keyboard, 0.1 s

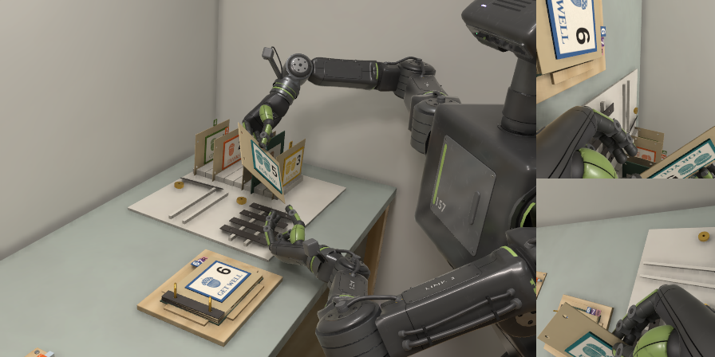R 11 466 1168, 7 44 -89, -81 55 21, 0, tips 15 41 124, 24 53 125, 7 53 125, -10 43 56, -22 42 51. L 67 571 1040, -15 -39 91, 80 -59 -12, 18, tips 15 -30 125, 24 -63 125, 6 -63 125, -10 -40 66, -22 -40 59. Base. Camera 1528, 3 42 90, 100 -7 0

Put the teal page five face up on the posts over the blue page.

L> r3 w10 e1
